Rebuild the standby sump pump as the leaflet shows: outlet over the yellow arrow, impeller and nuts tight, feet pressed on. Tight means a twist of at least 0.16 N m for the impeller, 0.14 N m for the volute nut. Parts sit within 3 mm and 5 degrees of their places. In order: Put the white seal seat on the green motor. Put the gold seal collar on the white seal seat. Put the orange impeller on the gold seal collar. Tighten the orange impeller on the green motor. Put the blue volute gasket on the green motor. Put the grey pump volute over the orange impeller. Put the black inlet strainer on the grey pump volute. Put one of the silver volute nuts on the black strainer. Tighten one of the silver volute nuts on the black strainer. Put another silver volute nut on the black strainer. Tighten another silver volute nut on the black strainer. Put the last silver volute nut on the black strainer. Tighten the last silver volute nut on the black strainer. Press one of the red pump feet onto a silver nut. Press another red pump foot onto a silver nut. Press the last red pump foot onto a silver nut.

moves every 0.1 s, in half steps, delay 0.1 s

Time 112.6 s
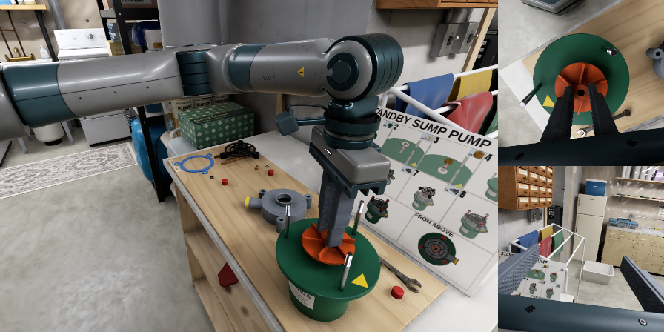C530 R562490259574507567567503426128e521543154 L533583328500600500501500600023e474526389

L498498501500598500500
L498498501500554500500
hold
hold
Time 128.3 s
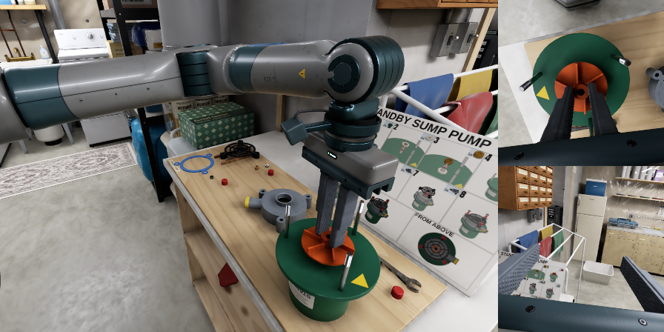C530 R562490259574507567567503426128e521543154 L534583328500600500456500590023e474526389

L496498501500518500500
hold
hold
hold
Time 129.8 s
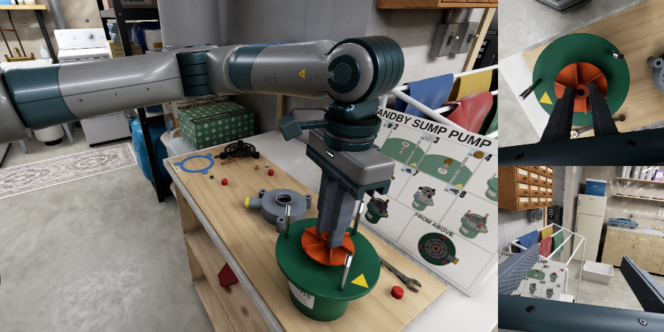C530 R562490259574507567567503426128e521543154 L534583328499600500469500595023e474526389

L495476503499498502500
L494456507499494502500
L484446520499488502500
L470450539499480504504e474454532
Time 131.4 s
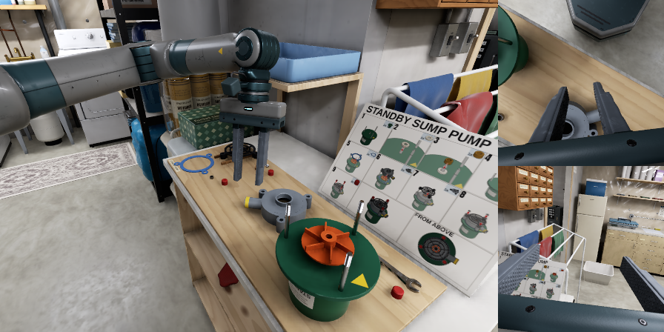C530 R562490260574507567567503426128e521543154 L496583375495598479403500526040e422528432

L411530602483420501500
L413528603484420500500
L415530605482420497500
L415530605483420495500
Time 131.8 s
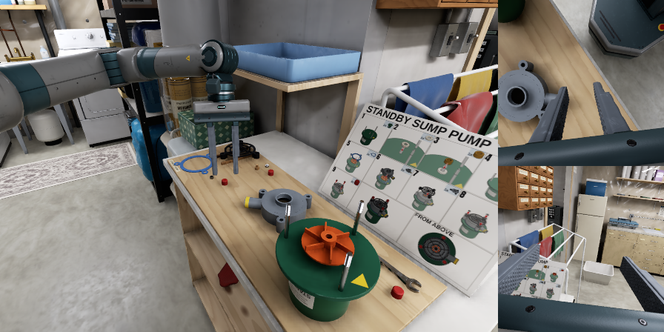C530 R562490260574507567567503426128e521543154 L482588391506595469402500480040e393533439

L414530607485420494500
L416530607486420492500
L418528610488422490500
L418530610489424489500
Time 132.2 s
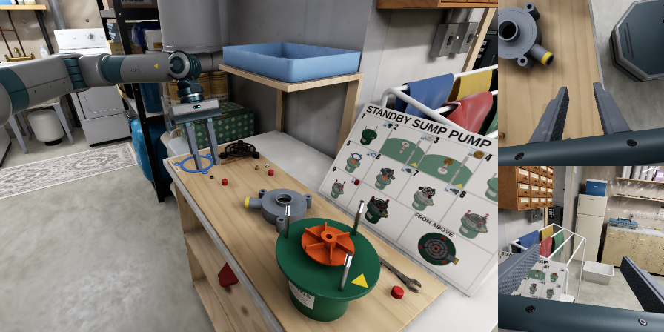C530 R562490260574507567567503426128e521543154 L468594409525591468421499439040e363535437

L415530611491428487500
L415530613493430488500
L415530613495432488500
L416532614495434488500
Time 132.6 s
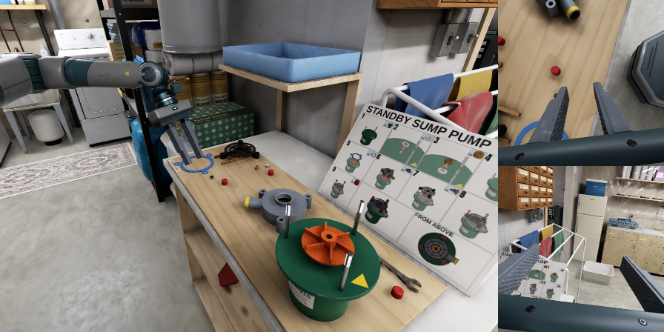C530 R562490260574507567567503426128e521543154 L455599428542587477453499412040e340532430

L415534613497438487500
L415534613499444487500e421482455
L418534608501450490500e438486462
Re500500500 L428532596500458492500e454492471
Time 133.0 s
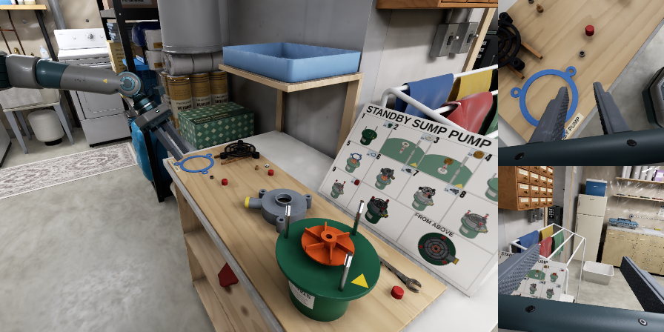C530 R562490260574507567567503426128e521543154 L441605447554584492486499401040e326529422

L445532572500472494500
L462528548501484496500
L480522521
hold
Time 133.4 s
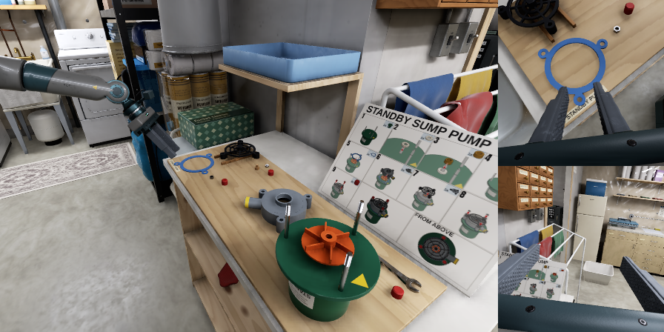C530 R562490260574507567567503426128e521543154 L432610459558582500501499400040e322528420

hold
L498498499
hold
hold
L507514498
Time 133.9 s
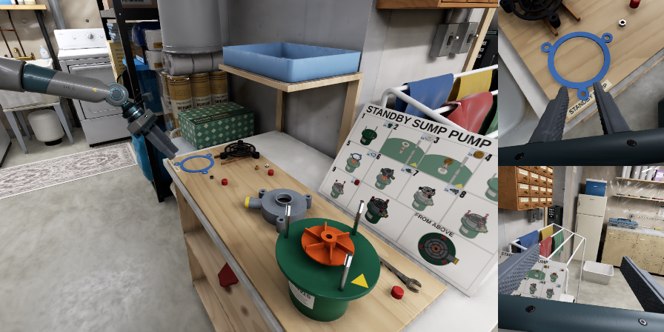C530 R562490260574507567567503426128e521543154 L431611459558582501502500400040e322528420

L513530497
L518542497501500498500
L515542498
L509528498
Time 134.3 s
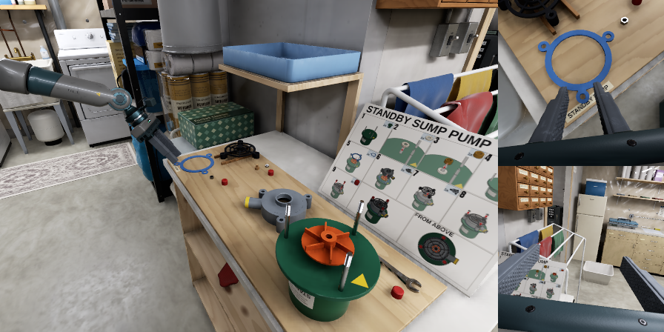C530 R562490260574507567567503426128e521543154 L434617459558581501502500400040e325529422

L502514499
L501502498
L499498498500500500460
L499498498
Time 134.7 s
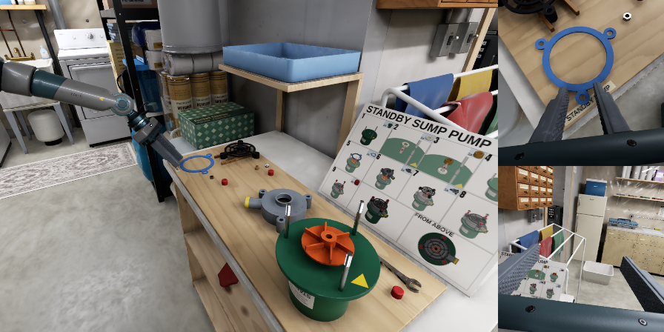C530 R562490260574507567567503426128e521543154 L434619459558581501502500400040e326530423

hold
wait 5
L501498496
hold
hold
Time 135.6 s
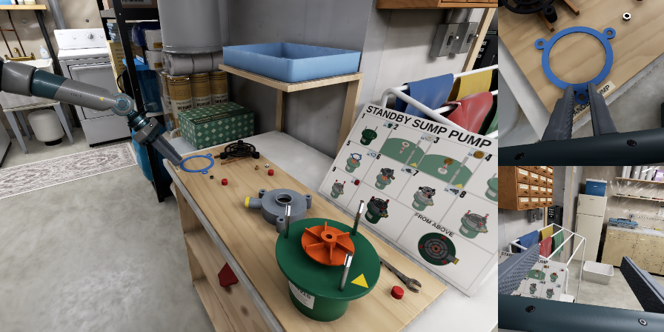C530 R562490260574507567567503426128e521543154 L435619459558581501502500400021e326530423

hold
hold
L501476496
L505452491
L518422474500504500500
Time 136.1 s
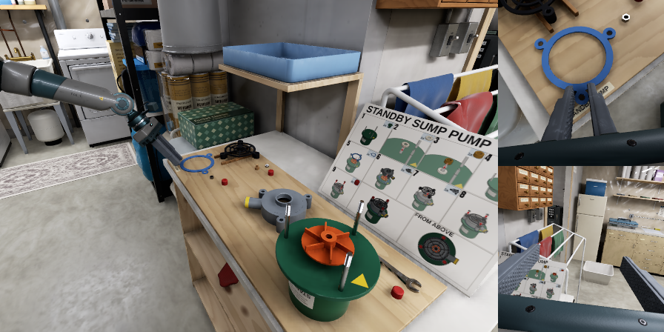C530 R562490260574507567567503426128e521543154 L435616458558581501502500400021e325529422

L532406453500506500500
L548400430500510500500
L557406416500510500500
L564416406500512500500
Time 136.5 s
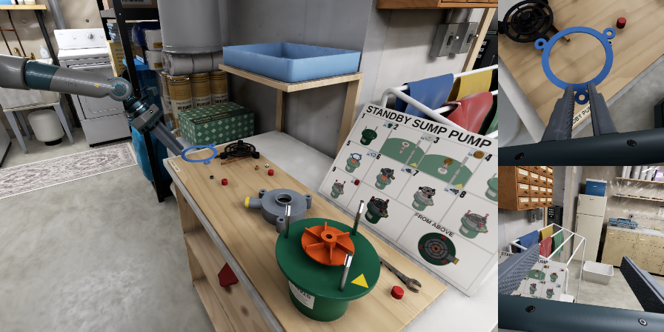C530 R562490260574507567567503426128e521543154 L442601449558582499498500400021e324528422

L565424400500512500500
L566432396500512500500
L569436393498514499500
L570440391498514499500
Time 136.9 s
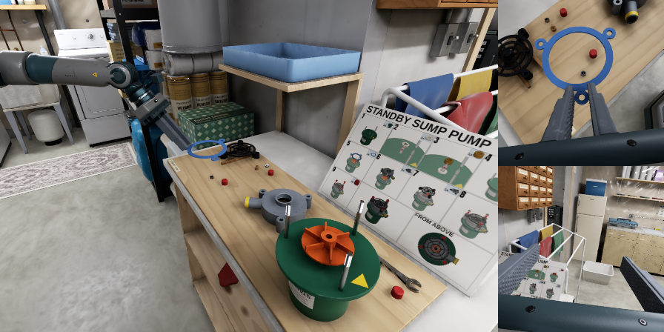C530 R562490260574507567567503426128e521543154 L453590433557582495491500400021e330529425

L572444389499514498500
L573448387501514498500
L573450387501514498500e592508542
L573452385500516500500e604504543
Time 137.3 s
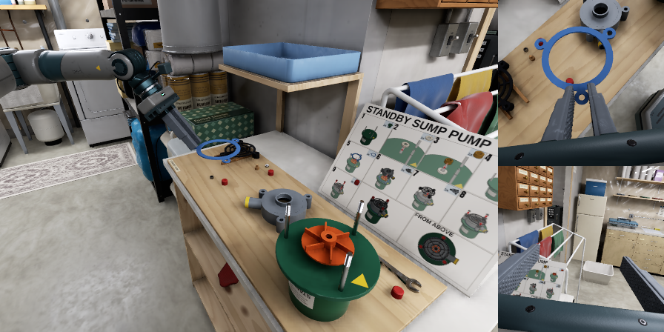C530 R562490260574507567567503426128e521543154 L465581414557582491484500401021e342531431

L573454387500516500500e613500540
L573460385498516499500e621500536
L575460386498514499500e630498532
L575462386498514499500e641494525
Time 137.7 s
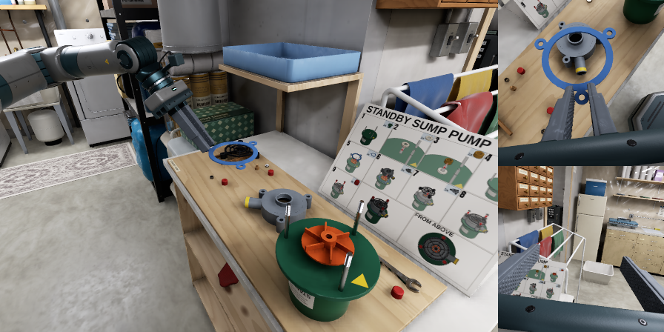C530 R562490260574507567567503426128e521543154 L477574396556582486475500403021e361531437

L576464384500514500500e650492521
L576466384500514500500e655492510
L578468385501514498500e655490502
L577470387499514498500e652482490
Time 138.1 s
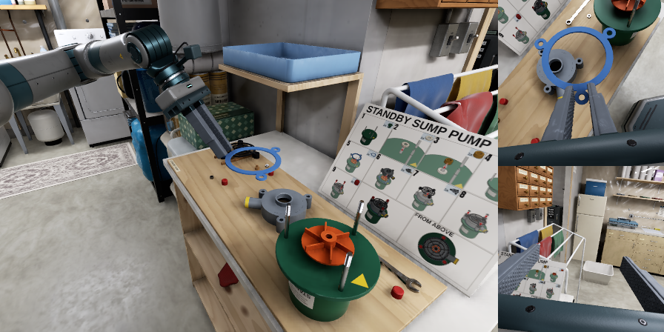C530 R562490260574507567567503426128e521543154 L490569377554582481468500405021e386529439

L577472387499514498500e652484482
L577476387498514499500e653484472
L578480385500512500500e653484464
L580484385500510500500
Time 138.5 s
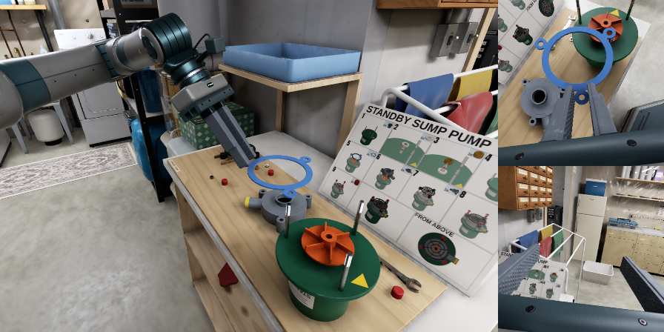C530 R562490260574507567567503426128e521543154 L503565358553582477460499408021e412526435

L579488387501510498500
L575494396499508498500
L564504410499508498500
L545516436
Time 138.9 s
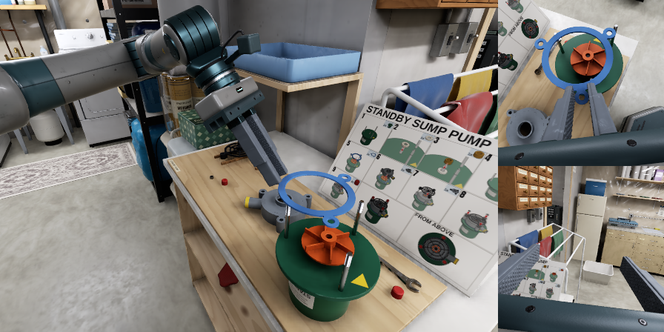C530 R563490259574507567567503425128e521543154 L516564341551582474456500410021e434525426

L525520461
L511518484
hold
hold
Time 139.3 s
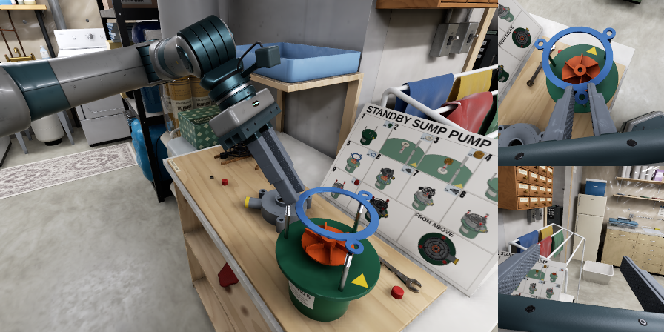C530 R562490260574507567567503426128e521543154 L520567336551582474455500411021e439527423

hold
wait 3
L495498503
Le498492499
hold
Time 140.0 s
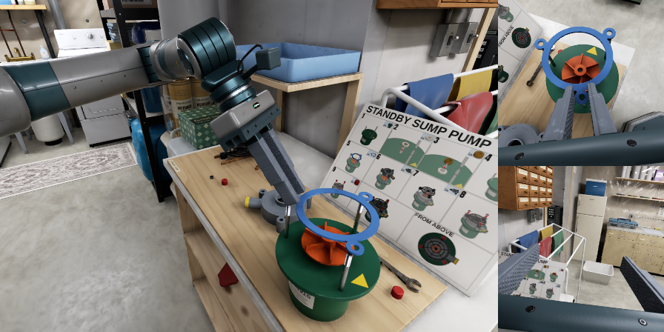C530 R562490260574507567567503426128e521543154 L520567336552582474455500411021e439527424

hold
hold
hold
hold
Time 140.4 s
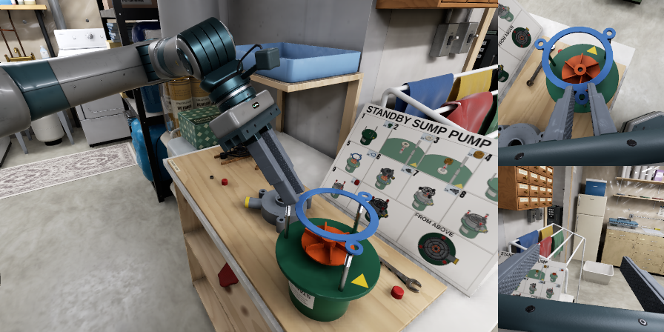C530 R562490260574507567567503426128e521543154 L520567336551582474455500411021e439526424

L495500503
L493504502
L493506502501502498500
L493508502499502498500
L494508500
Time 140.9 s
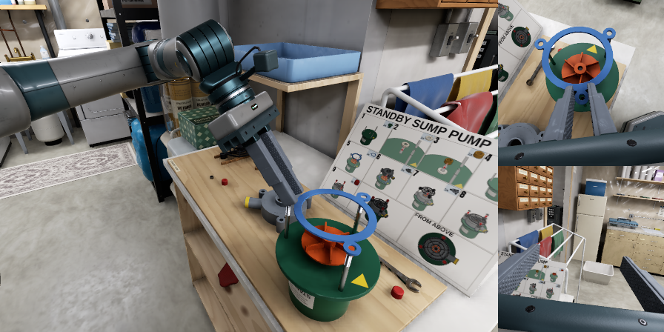C530 R562490260574507567567503426128e521543154 L519568336552581473454500411021e438527424

L494510500
L496510499
L498510499
L498510499
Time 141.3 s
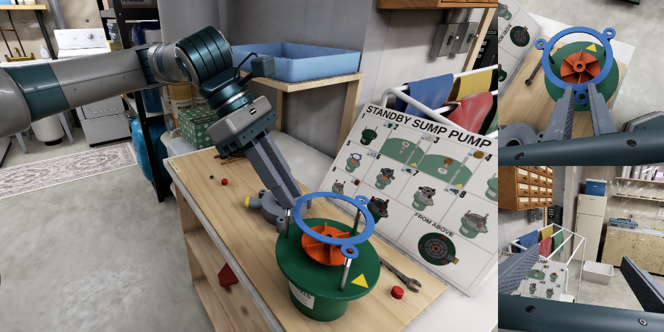C530 R562490260574507567567503426128e521543154 L519570336552581473454499411021e438529425

L498510501
L496510501
L496508501
hold
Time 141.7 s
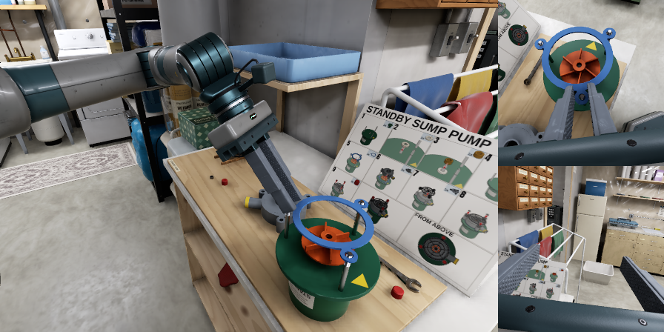C530 R562490260574507567567503426128e521543154 L519572336552581473454499411021e438530425

L498502501
hold
hold
hold
L496516501
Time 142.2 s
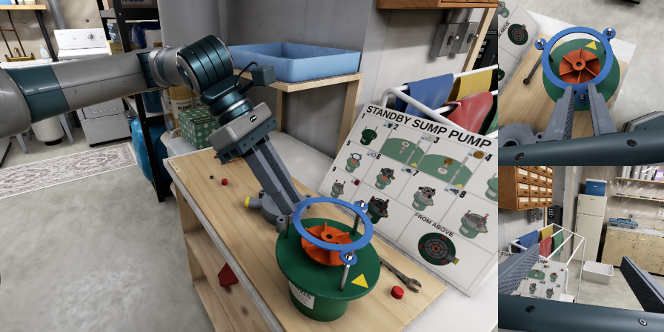C530 R562490260574507567567503426128e521543154 L519573336552581473454499411021e438531425

L498536501501500498500
L498558501
L498566501
L498562501
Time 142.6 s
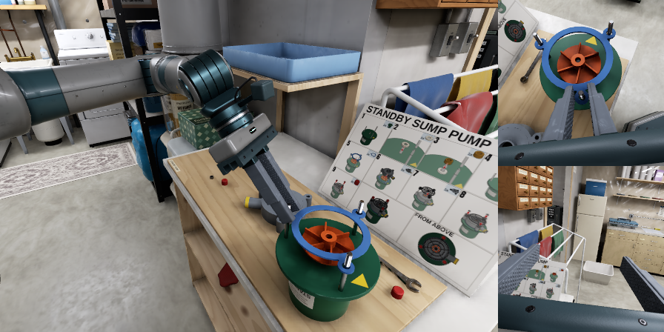C530 R562490260574507567567503426128e521543154 L519580336552581473454500411021e437536425

L498552501
L498538501
L498528501e496516501
L498518501
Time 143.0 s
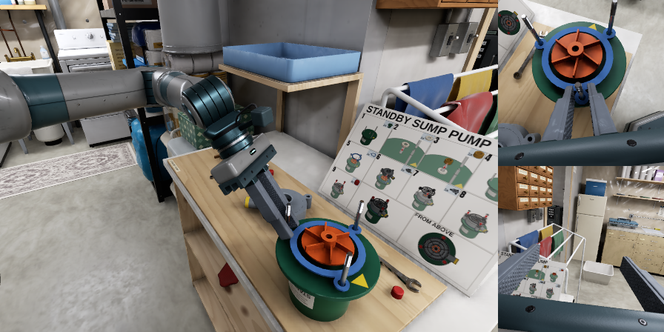C530 R562490260574507567567503426128e521543154 L519588336553581473454500411021e436542425

hold
hold
hold
hold
L498496501500500500513
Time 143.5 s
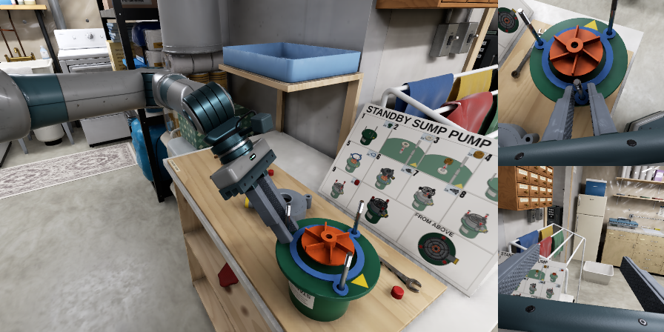C530 R562490259574507567567503426128e521543154 L519589336553581473454500411021e436542425

L496492501
L489474503
L481452507
L472430511
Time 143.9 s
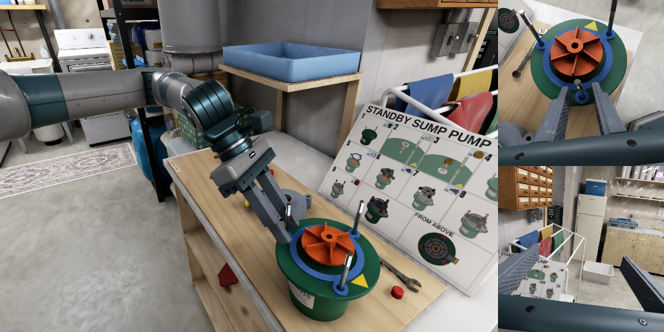C530 R562490260574507567567503426128e521543154 L518586337553581473454500411034e436540425

L465422515500504500500
L459436520500506500500
L457464534500510500500e444472528
L466498557500516500500
